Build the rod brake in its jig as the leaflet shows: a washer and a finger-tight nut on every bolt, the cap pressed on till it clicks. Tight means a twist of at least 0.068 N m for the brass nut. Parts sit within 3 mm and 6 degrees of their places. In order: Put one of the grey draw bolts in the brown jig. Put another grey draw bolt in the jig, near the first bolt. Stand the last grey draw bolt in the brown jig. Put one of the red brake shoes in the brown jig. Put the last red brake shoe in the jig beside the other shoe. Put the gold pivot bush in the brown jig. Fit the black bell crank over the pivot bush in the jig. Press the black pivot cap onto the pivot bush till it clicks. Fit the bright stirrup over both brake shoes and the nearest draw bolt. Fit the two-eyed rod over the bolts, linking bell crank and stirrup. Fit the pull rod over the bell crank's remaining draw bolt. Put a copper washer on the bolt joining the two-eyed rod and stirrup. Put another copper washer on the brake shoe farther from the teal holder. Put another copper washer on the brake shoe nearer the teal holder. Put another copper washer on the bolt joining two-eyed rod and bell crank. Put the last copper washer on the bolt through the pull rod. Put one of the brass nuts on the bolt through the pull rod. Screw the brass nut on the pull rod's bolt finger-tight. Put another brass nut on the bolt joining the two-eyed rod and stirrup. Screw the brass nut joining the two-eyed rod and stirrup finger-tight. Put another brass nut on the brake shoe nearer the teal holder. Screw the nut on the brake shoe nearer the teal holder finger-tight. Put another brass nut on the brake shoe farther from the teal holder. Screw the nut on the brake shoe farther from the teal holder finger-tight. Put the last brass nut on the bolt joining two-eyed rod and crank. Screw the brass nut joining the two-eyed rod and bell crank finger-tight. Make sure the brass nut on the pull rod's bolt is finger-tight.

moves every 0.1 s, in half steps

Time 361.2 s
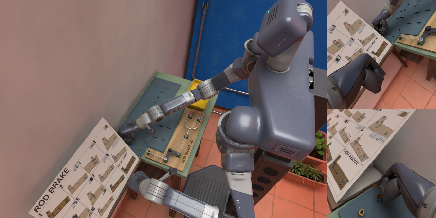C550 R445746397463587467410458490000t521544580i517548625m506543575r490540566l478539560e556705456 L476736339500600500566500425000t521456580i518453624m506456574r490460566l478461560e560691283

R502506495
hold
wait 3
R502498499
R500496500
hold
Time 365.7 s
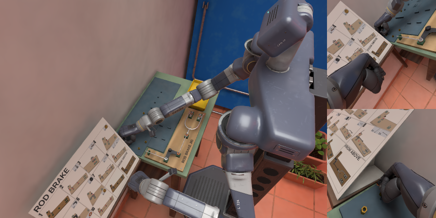C550 R445749397463586466410457490000t521544580i517548625m506543575r490540566l478539560e555705456 L476736339500600500566500425000t521456580i518453624m506456574r490460566l478461560e560691283

R504502509
R504502509
R504502509
R504500509
R503500507
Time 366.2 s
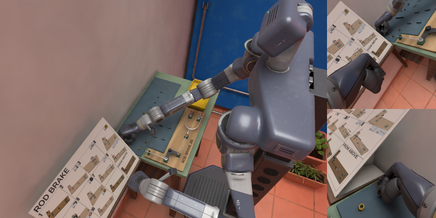C550 R446749399463586466410457490000t521544580i517548625m506543575r490540566l478539560e556705457 L476736339500600500566500425000t521456580i518453624m506456574r490460566l478461560e560691283

R502500506
Ri500499500
hold
hold
R503502512i500498499
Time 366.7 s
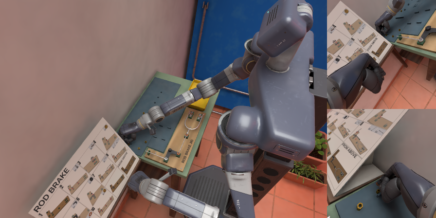C550 R446749400463586466410457490000t521544580i517549625m506543575r490540566l478539560e556705458 L476736339500600500566500425000t521456580i518453624m506456574r490460566l478461560e560691283

R505502522
R505500526i501497499
R505500526
R507500527
R509500527i500498499
